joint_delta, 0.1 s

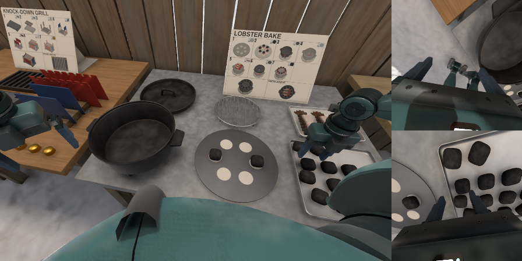R joints 27 102 -54 119 88 -63 45, 291 -455 78, -1 1 -100, -40 -92 0, 57. L joints 90 64 -82 119 -86 96 -108, 392 267 208, 1 0 -100, 29 -96 1, 110. Torso joints 322. Base. Camera 105 -19 527, 64 -16 -75, -25 -97 0

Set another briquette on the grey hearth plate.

R521551432452552555388500 B500500500
